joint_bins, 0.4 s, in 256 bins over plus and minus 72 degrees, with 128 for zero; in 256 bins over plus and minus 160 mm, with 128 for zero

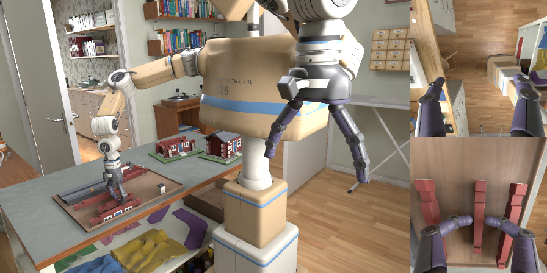R joints 76 45 -118 80 -51 -5 37, 372 -387 19, 0 0 -100, 1 100 0, 21, tips 0 -19 130, 0 19 131. L joints 128 -13 110 85 84 37 -68, 409 391 398, 0 0 -100, 0 -100 0, 126, tips 0 75 146, 0 -74 147. Torso joints 629. Base. Camera 809 569 575, -67 -68 -30, -70 71 -5

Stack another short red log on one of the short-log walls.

128 128 128 128 128 128 128 19 128 133 128 128 124 128 128 128 128 128 128 128 128 255 128 128 128 128 128 128 128 128 128 128
